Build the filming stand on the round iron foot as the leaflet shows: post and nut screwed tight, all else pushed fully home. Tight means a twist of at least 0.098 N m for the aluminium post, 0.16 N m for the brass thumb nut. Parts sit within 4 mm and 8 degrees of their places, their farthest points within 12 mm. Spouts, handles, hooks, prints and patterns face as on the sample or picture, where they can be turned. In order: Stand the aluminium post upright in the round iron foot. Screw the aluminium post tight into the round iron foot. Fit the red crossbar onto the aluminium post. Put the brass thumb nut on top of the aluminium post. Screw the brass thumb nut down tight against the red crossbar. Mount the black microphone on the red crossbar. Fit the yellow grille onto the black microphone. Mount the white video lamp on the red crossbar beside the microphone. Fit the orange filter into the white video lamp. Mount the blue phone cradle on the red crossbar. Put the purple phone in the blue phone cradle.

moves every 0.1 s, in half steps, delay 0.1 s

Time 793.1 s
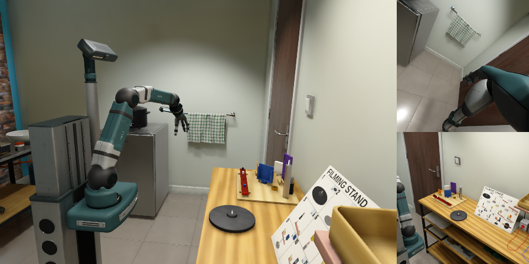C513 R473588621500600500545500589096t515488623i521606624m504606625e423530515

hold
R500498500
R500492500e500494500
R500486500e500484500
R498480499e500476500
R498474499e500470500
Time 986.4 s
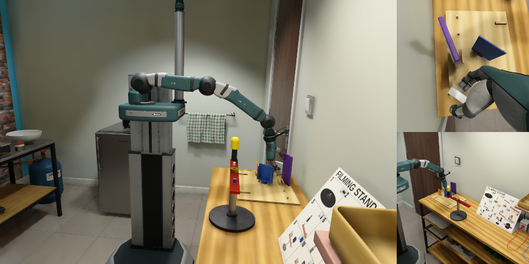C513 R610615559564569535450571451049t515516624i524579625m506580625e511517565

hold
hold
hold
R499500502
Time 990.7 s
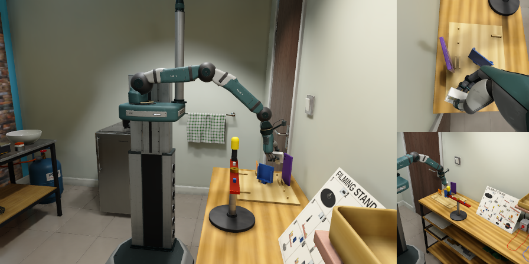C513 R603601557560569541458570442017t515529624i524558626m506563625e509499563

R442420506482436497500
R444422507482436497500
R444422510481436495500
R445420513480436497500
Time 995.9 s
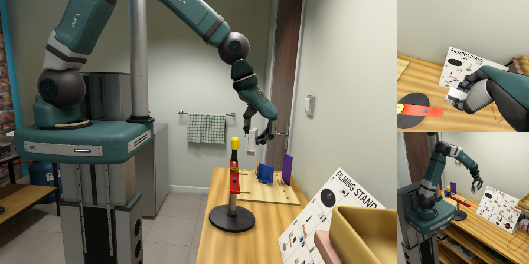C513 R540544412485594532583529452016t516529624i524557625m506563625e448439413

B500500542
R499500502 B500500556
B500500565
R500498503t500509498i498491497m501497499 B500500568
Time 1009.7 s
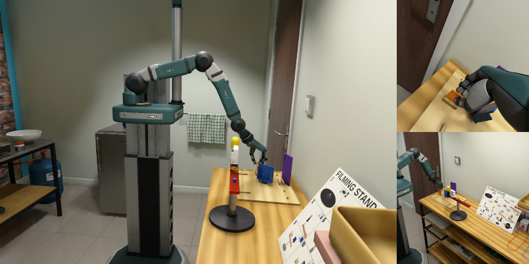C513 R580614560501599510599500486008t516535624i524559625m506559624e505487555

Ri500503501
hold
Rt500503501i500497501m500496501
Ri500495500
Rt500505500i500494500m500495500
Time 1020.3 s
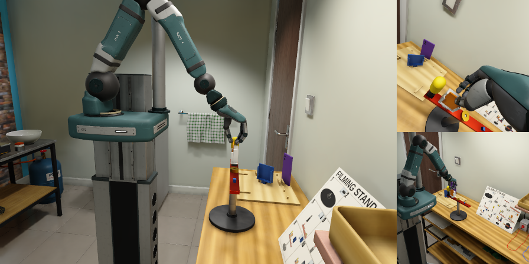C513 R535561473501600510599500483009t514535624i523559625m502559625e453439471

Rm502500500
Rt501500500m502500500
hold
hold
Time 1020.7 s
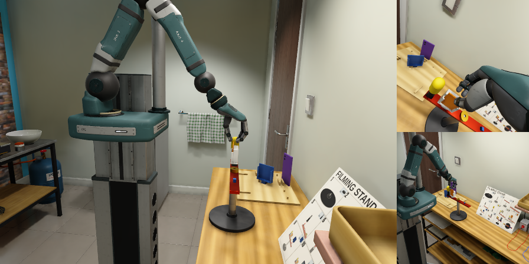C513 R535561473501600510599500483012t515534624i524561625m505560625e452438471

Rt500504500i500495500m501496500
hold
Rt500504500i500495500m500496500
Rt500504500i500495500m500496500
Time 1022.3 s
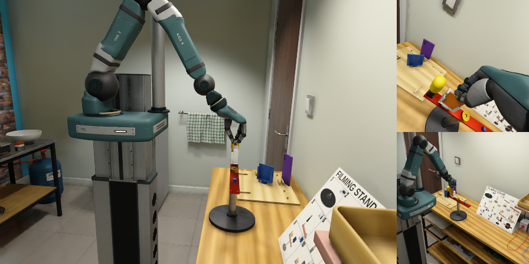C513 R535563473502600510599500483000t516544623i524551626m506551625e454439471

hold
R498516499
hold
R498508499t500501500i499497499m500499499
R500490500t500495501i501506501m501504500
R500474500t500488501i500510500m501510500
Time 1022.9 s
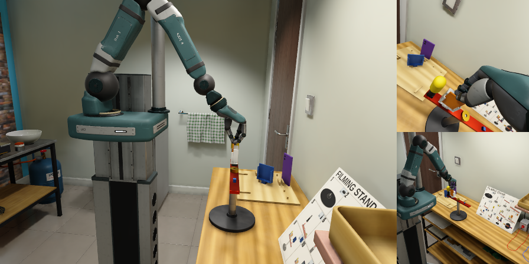C513 R535563473501600510599500483000t515544623i524551626m506552625e454439471

R498460499t500487501i500512500m500512501
R498466499i499508499
R500484500
Rt500498500m500501500
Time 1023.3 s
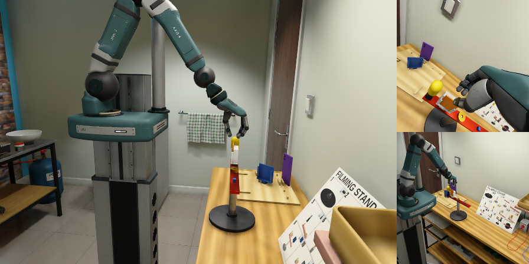C513 R535556473501600510599500483017t515531624i523563625m506564626e448436471

R500500500i500501500
hold
B500500504
B500500516
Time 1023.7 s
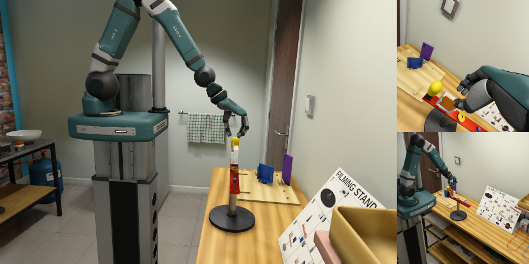C513 R535556473501600510599500483019t515530624i523564625m506564625e448436471

B500500533
R500500503 B500500549
B500500560
B500500567
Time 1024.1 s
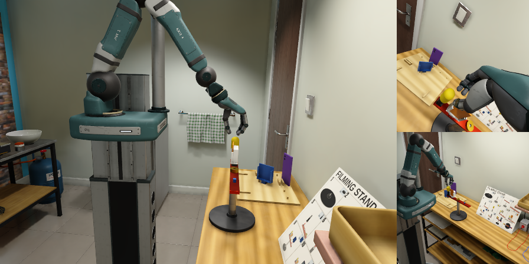C513 R536556486500600510600500494019t515530624i523564625m506564625e450436474

R500500500 B500500568
B500500565
B500500556
B500500544
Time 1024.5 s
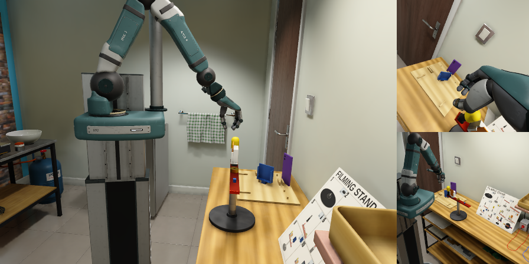C513 R534556509498600510599500514019t515530624i523564625m506564625e452436481

B500500529
B500500513
R500500497
hold
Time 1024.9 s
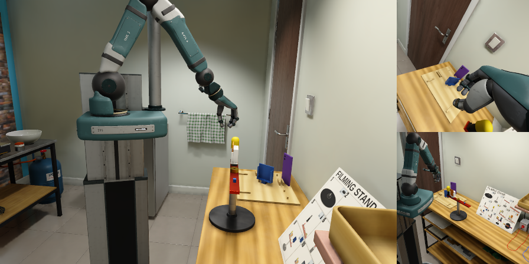C513 R532556518498600509598500521019t515530624i523564625m506564625e452436484

hold
hold
R529520512495490496500t500495500i500505500m500504500
R559542522488480493500
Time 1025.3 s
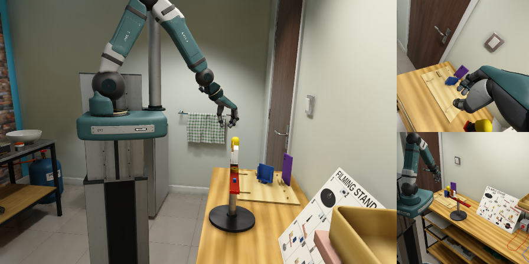C513 R532556518498600509598500522019t515530624i523564625m506564625e452436484

R583560530482474491500
R594566534481470488500
R596568536480468487500m500501500
R597568534478468486500
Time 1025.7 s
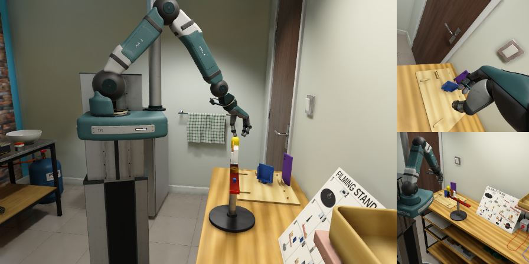C513 R551569524504600496591498541028t515525624i523569625m506568625e469447490

R597570534478468486500
R597572534479468484500
R594574532479470484500
R588574527481472485500
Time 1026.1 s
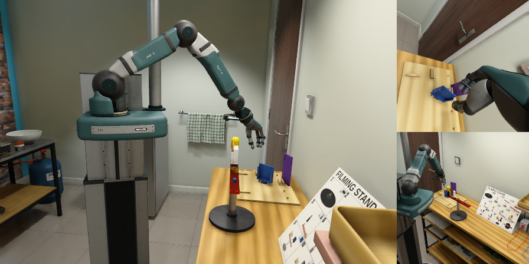C513 R574586531517597481577499564028t515525624i523569625m506568625e488471498

R567578521486480489500
R540574513490488493500
R517546508496494495500
hold
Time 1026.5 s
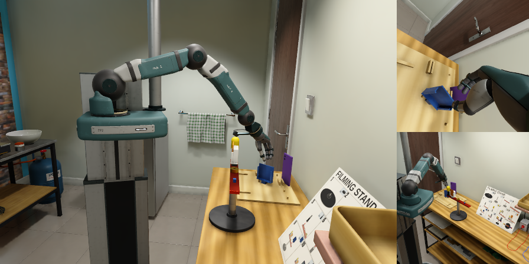C513 R585600534524594475570501571028t515525624i523569625m506568625e495486501

R500500500
hold
R500504500t500505500i500495500m500495500
R500526500
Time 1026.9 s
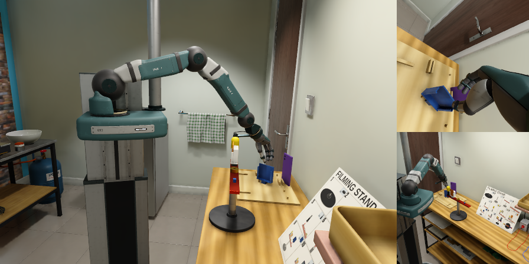C513 R585601534525594476570500572028t515525624i523569625m506568625e496488501

R500550500i500495500m500495500
R502560501t500499500i500499500m500499500
R500558500t500504499i500498499m500498499
R497542500t500503500i500498500m500498500
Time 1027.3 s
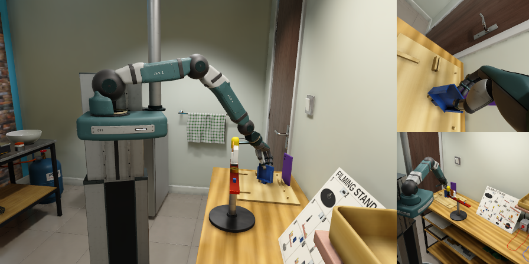C513 R585611534525594476570500571019t515529624i523563625m506563626e497495502

R498526499t500502500m500498500
R500512500t500505499i500497500m500497499
Rt500501500i500499500m500499500
Rt500499500m500501500
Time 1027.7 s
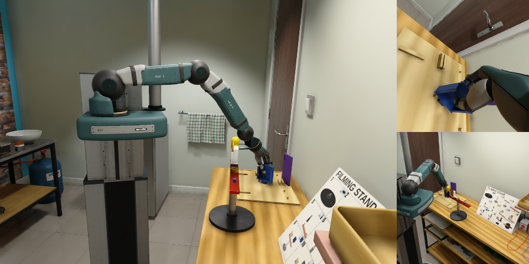C513 R585616534525594476570500571011t515534624i523560625m506560625e498501502

Rt500498501
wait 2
Rt500505500i500495500m500495500
hold
Rt500505500i500495500m500495500
Rt500505500i500495500m500495500
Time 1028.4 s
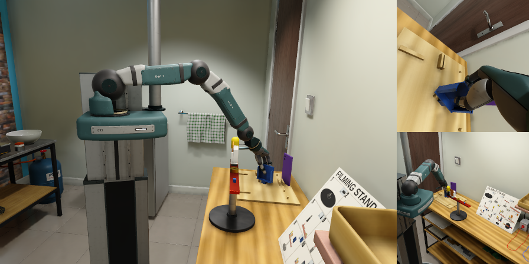C513 R585616534525594476570500572006t515536624i524557625m506557625e498501502

Rt500504500i500495500m500495500
Rt499500500m500495500
Rt500504498i500498499m500499499
Rt501509497i499497498m500499498
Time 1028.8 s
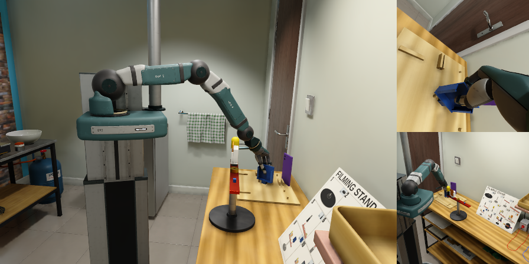C513 R585616534525594476570500572001t515536625i524553626m506553626e498501502

Rt501514495i499496498m500498497
Rt501512496m499496498
hold
Rt501510497
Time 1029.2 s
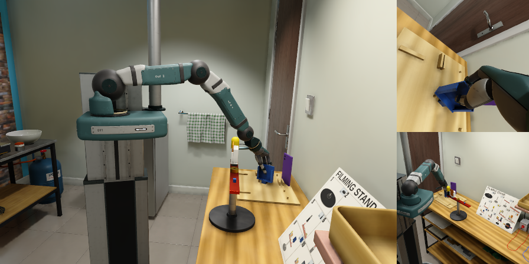C513 R585616534525594476570500572000t515539624i524554626m506555625e498501502

R500494500m500495498
R500484500
R500470500
R500456500
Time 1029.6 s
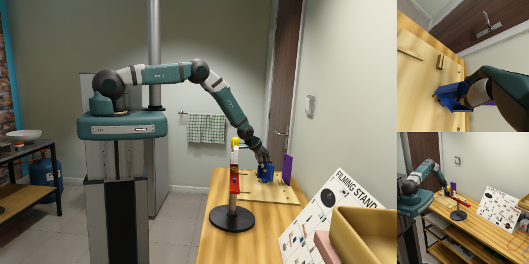C513 R585613534525594476570500572000t515539624i524554626m506554625e498498502

R497440490500502503500
R497418478502504501500
R496414452500508500500
R494426425500512500500
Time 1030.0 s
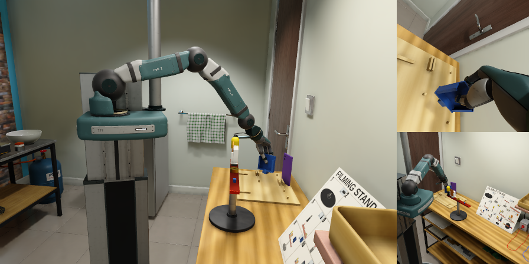C513 R585597529524594475572500569000t515539624i524554626m506554625e495484499

R490442404499514502500
R486454393499516502500
R481460390500518500500
R478460390500518500500
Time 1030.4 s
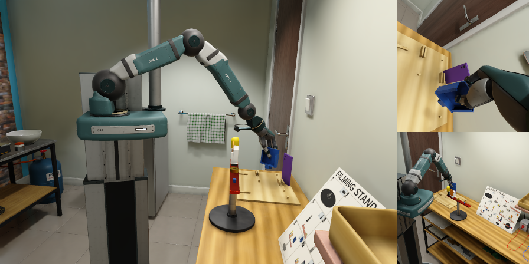C513 R582588511521594473579500562000t515539624i524554626m506554625e492474491

R474460389499518502500
R470460391499518502500
R466458393500518500500
R460458394500518500500
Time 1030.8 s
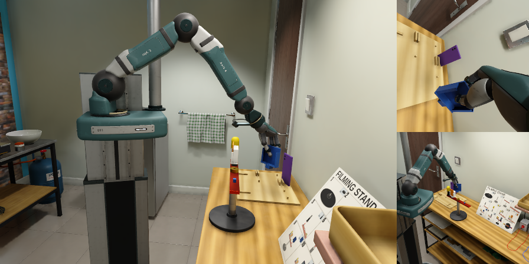C513 R576579488518594471586500551000t515539624i524554626m506554625e487463481

R456458396499518502500
R453458396499518502500
R451458400500520500500
R446458403500520500500
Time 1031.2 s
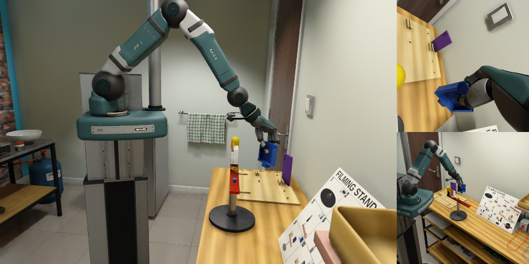C513 R565569464513594468593499537000t515539624i524554626m506554625e476451470

R445458410499518502500
R450464424499516502500
R464476445499512502500t502510497i498494498
R483488472
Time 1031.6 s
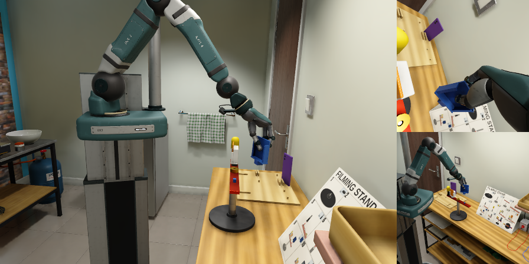C513 R555562450510594467596499527000t515539624i524554626m506554625e468445466

hold
hold
R500500497
hold
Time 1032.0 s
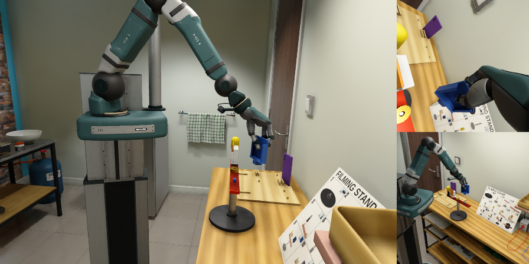C513 R554561448509594467597500526000t516539624i524553626m506554625e466443465

hold
B500500491
B500500475
B500500457
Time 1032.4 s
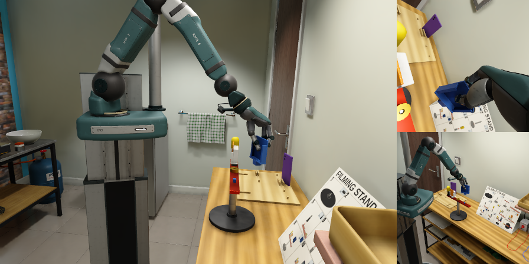C513 R553561446508594466597500524000t516539624i524554626m506554625e466443464

R498500496 B500500444
B500500436
B500500433
B500500435
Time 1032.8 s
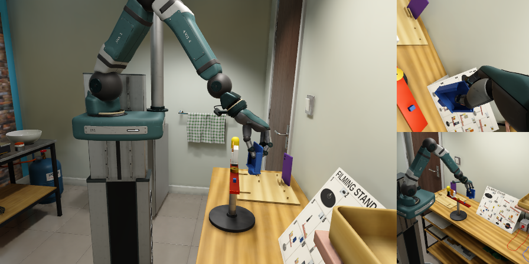C513 R544562423502594465600500507000t516539624i524554626m506554625e462443457

B500500442
B500500454
B500500470
B499500488
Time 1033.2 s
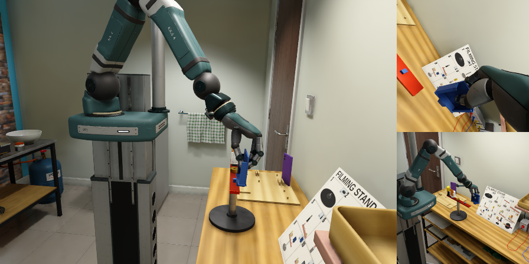C513 R532562403497594466600500491000t516539624i524553626m506554625e456443449

R500498503 B491500498
B476500501
R501498506 B460500500
B451500499
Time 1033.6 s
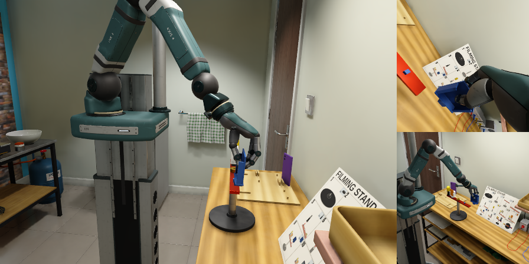C513 R532562411496594466600500490000t516539624i524553626m506554625e456443457

B450500498
B456500498
B469500498
B485500499
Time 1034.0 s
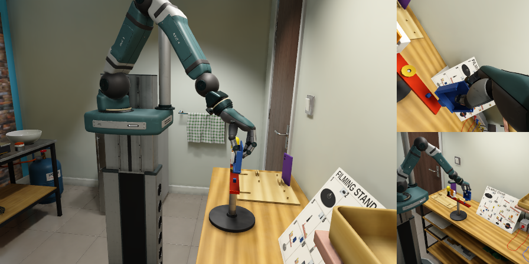C513 R534561428496594466599500490000t516539624i524553626m506554625e457443473

hold
hold
hold
hold
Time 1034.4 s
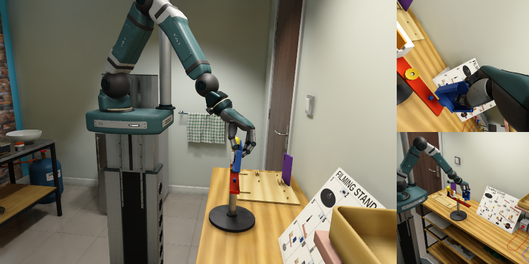C513 R534562429496594466599500489000t516539624i524553626m506554625e458443476

hold
hold
hold
hold
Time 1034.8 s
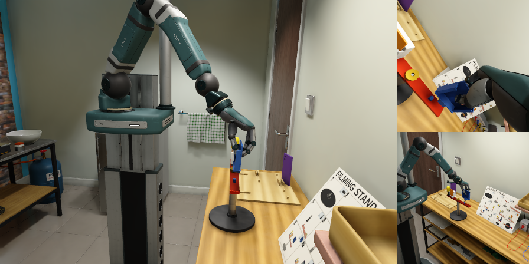C513 R534562430496594466599500490000t516539624i524553626m506554625e458443476

hold
R494518511502504497500
R493534520503506492500
R495528516502504494500
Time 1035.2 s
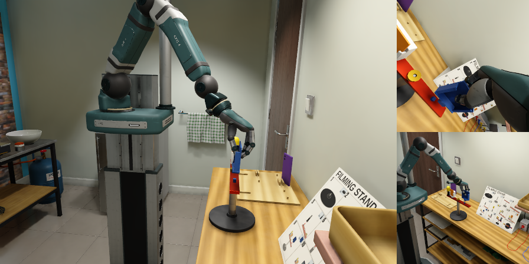C513 R533564431497594467599499488000t516539624i524553626m506554625e458444476

hold
hold
hold
hold
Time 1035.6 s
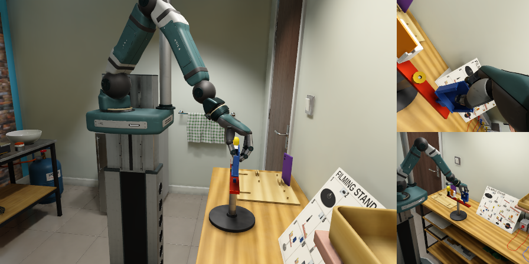C513 R533566433499595468599497487000t516539624i524553626m506554625e460445476

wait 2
R500508500
R500516500
R500518500
R500516500
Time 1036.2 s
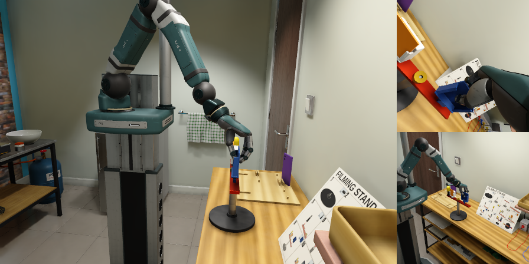C513 R533568433499595468599497487000t516539624i524553626m506554625e461446475

R500510500
hold
hold
hold
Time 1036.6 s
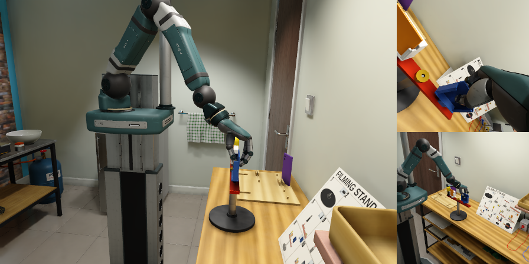C513 R533570433499595467599497487000t516539624i524553626m506554625e462447474

R497506500t502516494i498492496m499493496
R497514500t502521491i498489495m499491495
R497518500
R497518500t503521491m499491495
R497524500
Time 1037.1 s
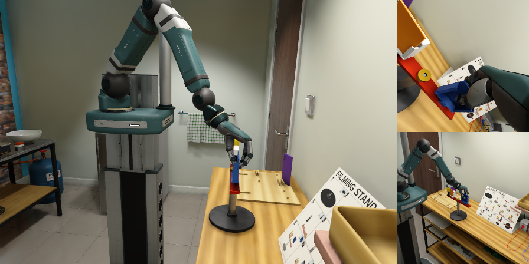C513 R533572433499594467599496487000t515540624i524553625m506554624e463448474

R497528500
hold
R496526499
hold
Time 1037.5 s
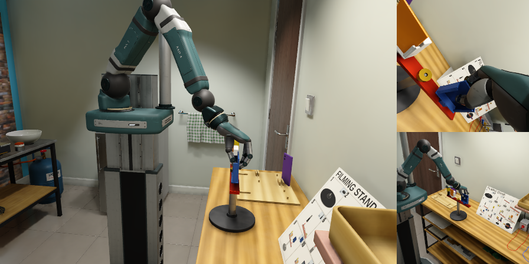C513 R533573433500594467599495487000t514540624i524553625m505553624e464449473

hold
R496510499
R496496499
R497496500
R497496500
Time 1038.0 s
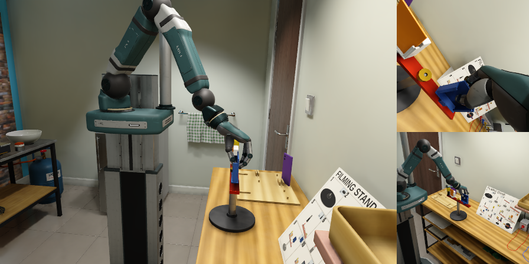C513 R533572433499594467599497487000t515540624i525553625m505554624e463448474

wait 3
R497496500t501521491m500490495
hold
hold
R498498499t501511496i498494498m500495498
Rt501500500i500499500m500499500
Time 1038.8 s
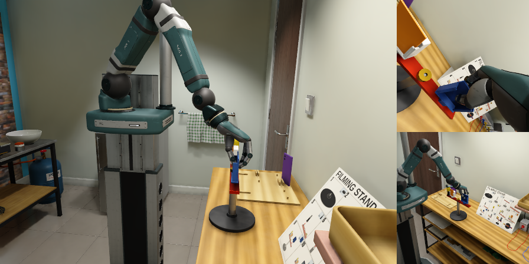C513 R533572433499595467599497487000t515540624i525554625m505554624e463448474

R497500500t500498500i500502500m500502500
R497498500t500496500i500504500m500504500
R497488500t500491500i500511500m500509500
R498476499i500511499m500510500
